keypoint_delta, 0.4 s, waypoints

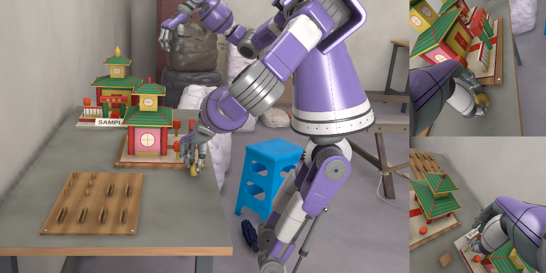R -113 238 1686, -1 100 0, -83 0 -56, 25, tips 15 27 125, 24 67 126, 7 67 125, -10 41 66. L -5 536 1244, 0 100 0, 57 0 -82, 23, tips 15 -27 125, 24 -65 126, 7 -66 125, -10 -40 66. Base. Camera 1346, 2 33 94, 100 -5 0

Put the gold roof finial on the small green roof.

R500500500504500503496500497t500500500i500500500m500500500r500500499 L500509500489500516511500484t500494499i500506499m500504499r500500500
